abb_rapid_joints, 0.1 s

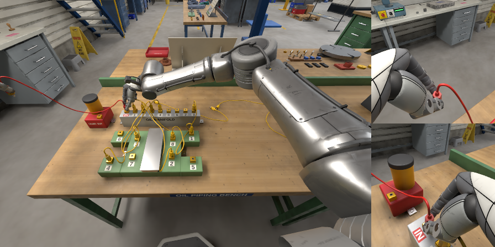R joints 94 25 -96 82 81 -24 68, 699 183 103, -25 43 -87, 88 47 -1, 1, tips 16 38 134, 17 61 136, 7 49 68, -11 46 60. L joints 82 104 -77 132 58 -74 132, 588 470 296, 47 -21 -86, -40 -92 0, 2, tips 16 -38 135, 17 -62 136, 7 -49 68, -11 -47 60. Torso joints 687. Base. Head -9 46. Camera 132 -10 538, 69 -11 -72, -15 -99 0
T_ROB_R: MoveAbsJ [93.7,24.6,-96.3,81.6,81.1,-24.4,68.5], vmax, fine, tool0;
T_ROB_R: g_MoveTo 0.6;
T_ROB_R: Set_thumb [16.5,38.2,134.2];
T_ROB_R: Set_index [17.4,61.2,135.6];
T_ROB_R: Set_middle [7.2,48.7,67.5];
T_ROB_R: Set_ring [-10.8,46.3,60.5];
T_ROB_L: MoveAbsJ [81.6,104.3,-76.8,132.0,57.5,-74.5,132.0], vmax, fine, tool0;
T_ROB_L: g_MoveTo 1.7;
T_ROB_L: Set_thumb [16.4,-37.8,134.7];
T_ROB_L: Set_index [17.0,-62.5,135.7];
T_ROB_L: Set_middle [7.3,-48.9,67.7];
T_ROB_L: Set_ring [-10.8,-46.7,60.5];
Set_torso [687.4];
Set_base [0.0,0.0,0.0];
Set_head [-8.7,45.9];

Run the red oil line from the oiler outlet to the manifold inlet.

T_ROB_R: MoveAbsJ [93.4,24.2,-96.6,81.1,81.7,-24.8,67.8], vmax, fine, tool0;
T_ROB_R: g_MoveTo 0.0;
T_ROB_R: Set_thumb [21.4,75.6,115.4];
T_ROB_R: Set_index [25.2,24.3,114.6];
T_ROB_R: Set_middle [6.5,48.7,66.8];
T_ROB_L: MoveAbsJ [81.6,104.1,-76.8,131.7,57.6,-74.5,131.9], vmax, fine, tool0;
T_ROB_L: g_MoveTo 0.0;
T_ROB_L: Set_thumb [18.6,-56.7,128.3];
T_ROB_L: Set_index [20.1,-44.4,128.7];
T_ROB_L: Set_middle [7.2,-49.0,67.0];
T_ROB_L: Set_ring [-10.7,-46.7,60.5];
Set_base [-0.2,-0.1,0.0];
